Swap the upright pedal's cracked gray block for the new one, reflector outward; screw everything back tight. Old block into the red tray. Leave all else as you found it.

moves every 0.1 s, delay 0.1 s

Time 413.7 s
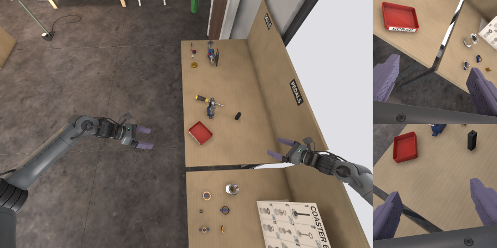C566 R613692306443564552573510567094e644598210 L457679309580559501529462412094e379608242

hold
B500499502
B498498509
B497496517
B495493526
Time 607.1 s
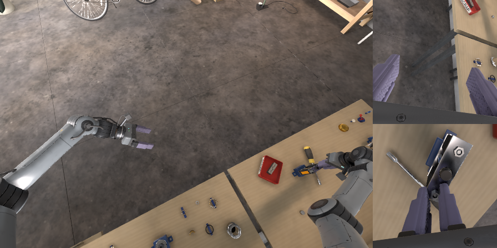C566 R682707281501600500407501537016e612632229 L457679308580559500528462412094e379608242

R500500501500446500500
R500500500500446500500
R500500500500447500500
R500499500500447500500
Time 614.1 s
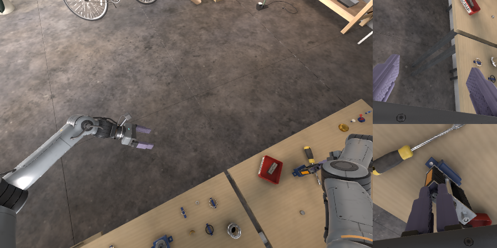C566 R681708281500600500479500402018e613615256 L457678308580559500528462412094e379608242

hold
hold
hold
hold
R500500500500477500500
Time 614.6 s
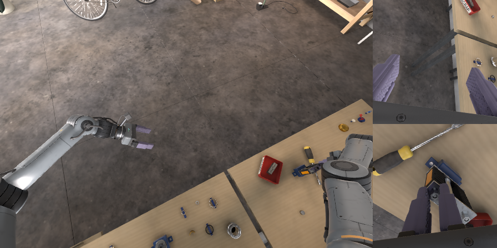C566 R681707281500600500479500402016e613615256 L457678308580559500528462412094e379608242

R500500500500455500500
R499501499500448500500e491516492
R500500500500447500500
R500500500500447500500
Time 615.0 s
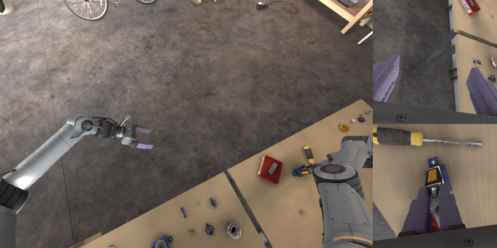C566 R681707281500600500542500409016e611619254 L457678308580559500528462412094e379608242

R501500500500448500500
R500500500500448500500e491518484
R499500500501447500500
R499501500501447500500
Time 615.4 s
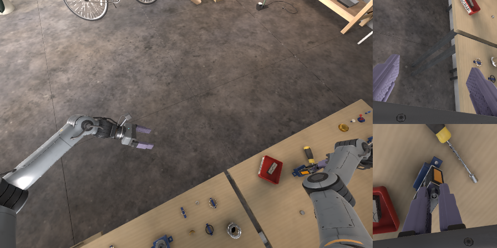C566 R681707281500600500595500469016e607626249 L457679308580559500528462412094e379608242

R501500500500448500500
R501500500500448500500
R500500500500448500500
R500500500500448500500
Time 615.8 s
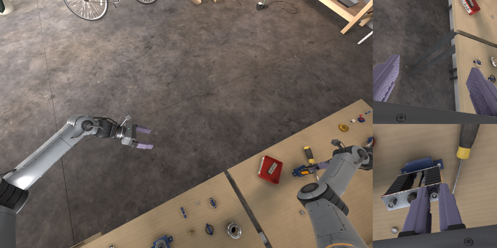C566 R681708281500600500588500548016e605632242 L457679308580559500528462412094e379608242

R501500500501448501500
R501500500501448501500
R500500500500447500500
R500500500500448500500
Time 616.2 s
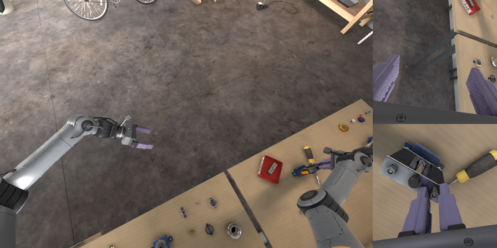C566 R681708281500600500526500597016e605634236 L457679308580559500528462412094e379608242

R500500500501448500500
R501500500501448500500
R500500500500448500500
R500500501500447500500
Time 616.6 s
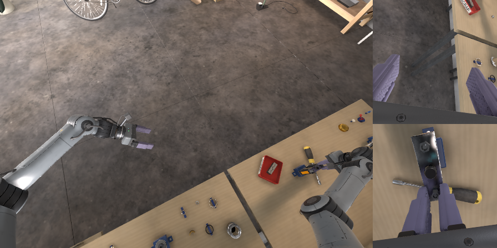C566 R681708281500600500447500585016e607635232 L457679308580559500528462412094e379608242

R500500500500447500500
R499500500500448501500e517490494
R500500501500448501500
R501499500500448500500
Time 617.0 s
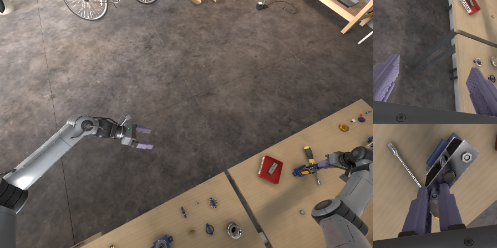C566 R681708281500600499402500520016e613632229 L457679308580559500528462412094e379608242

R500500500501448500500
R499500500500448501500
R500499500500448500500
R501499500500448500500
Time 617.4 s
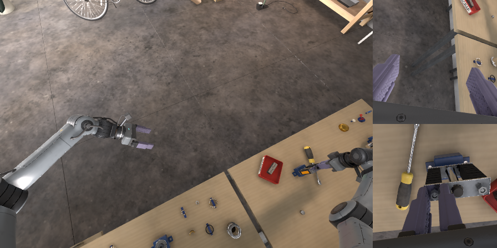C566 R681707281500600500418500442016e621625228 L457678308580559500528462412094e379608242

R500501499500448501500
R500500501500447501500e509488503
R500499501500447500500
R499500500501447500500
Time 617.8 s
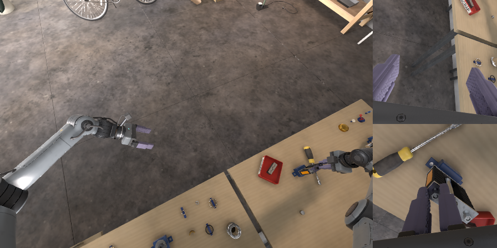C566 R681708281500600500486500401016e627619229 L457678308580559500528462412094e379608242

R501499500501448500500
R500500500500448500500
R500500500500451500500
R500500500500470500500
